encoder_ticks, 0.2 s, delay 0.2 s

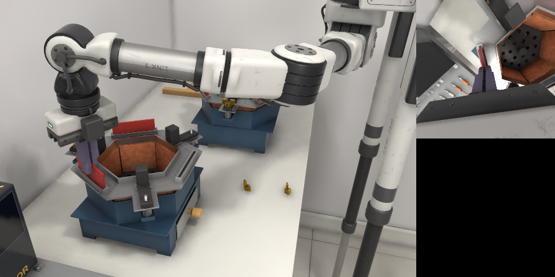R joints -79 94 83 65 88 96 43, 688 461 968, 4 -1 -100, -50 -87 -1, 3. Torso joints 627. Base. Camera 306 975 1369, 25 -83 -50, -96 -28 0
1148,3121,2991,2790,3047,3144,2542,3,627,0,0,2048

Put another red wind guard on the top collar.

1167,3123,3005,2770,3053,3154,2545,0,627,0,0,2048
